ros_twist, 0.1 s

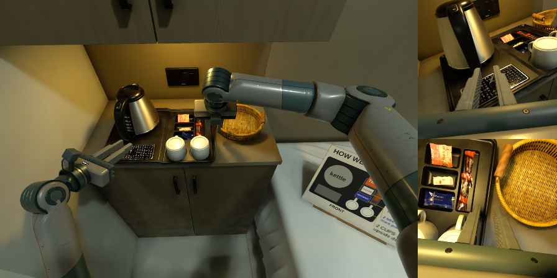R 663 -40 948, 34 0 -94, 0 -100 0, 27. L 578 268 963, 87 -35 -35, -39 -92 -7, 25. Base. Head -2 47. Camera 134 -3 1467, 68 -2 -73, -4 -100 0

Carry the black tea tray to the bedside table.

right_twist: {linear: {x: 0.000, y: 0.000, z: 0.000}, angular: {x: 0.00, y: 0.00, z: 0.00}}
right_gripper: {position: 0.027}
left_twist: {linear: {x: 0.061, y: 0.112, z: -0.008}, angular: {x: 0.02, y: 0.55, z: 0.53}}
left_gripper: {position: 0.025}
cmd_vel: {linear: {x: 0.000, y: 0.000}, angular: {z: 0.00}}
head: {pan: 0.00, tilt: 0.00}
